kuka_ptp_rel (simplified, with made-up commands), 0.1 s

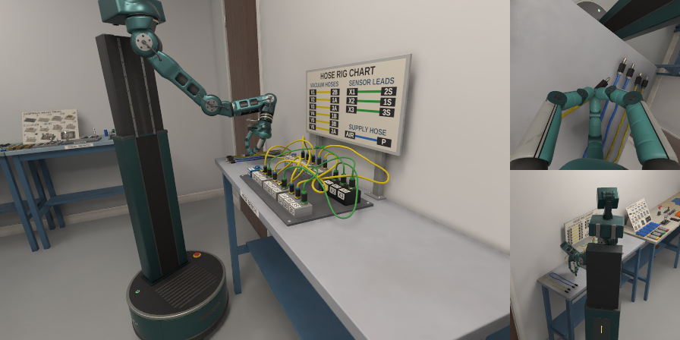R joints -50 37 60 -30 -114 -113, 350 293 946, -44 -20 -88, -77 59 25, 4, tips 0 -10 152, 8 5 149, -9 5 152. Torso joints 789. Base. Camera 1156 -603 1230, -63 71 -30, 76 65 -6

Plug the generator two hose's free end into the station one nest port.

PTP_REL {A1 -0.45, A2 -2.04, A3 5.06, A4 -1.16, A5 0.28, A6 -1.44}
GRIP(0.0)
